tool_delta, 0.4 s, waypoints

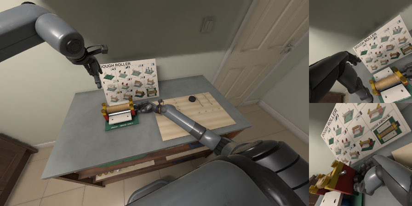R -109 576 471, -94 21 -26, -20 27 94, 32, tips 17 23 123, 26 71 125, 6 71 125, -13 40 67. L -261 278 413, 0 100 0, 37 0 -93, 96, tips 17 13 122, 29 -106 123, 6 -107 125, -18 -107 121. Base. Head -22 47. Camera 619, 0 74 68, 100 0 0

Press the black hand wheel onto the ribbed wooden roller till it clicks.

R541488460500500500538t500481500i501519500m500519500r500500500 L500500500 B500500500 E500500
